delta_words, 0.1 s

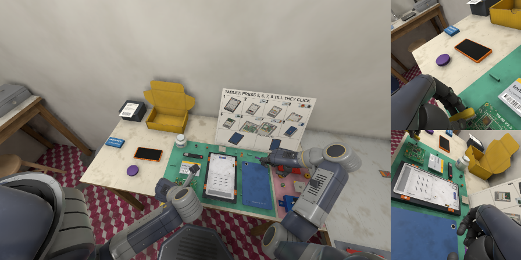R 313 587 260, 0 100 0, -82 0 58, 17, tips 17 24 107, 17 69 108, 6 43 74, -10 40 66, -21 39 60. L -98 643 207, 10 97 23, 91 0 -42, 8, tips 15 -34 124, 23 -56 126, 6 -58 125, -10 -43 56, -22 -42 51. Base. Camera 697, 0 78 63, 100 0 0

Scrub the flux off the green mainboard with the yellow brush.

R right 0 open 1t500500500i500499500m500500500r500500500l500500500 L right 11 down 9 away 12 ccw 1 close 8t503479493i498511496m499508496r500500500l501501501 B500500500
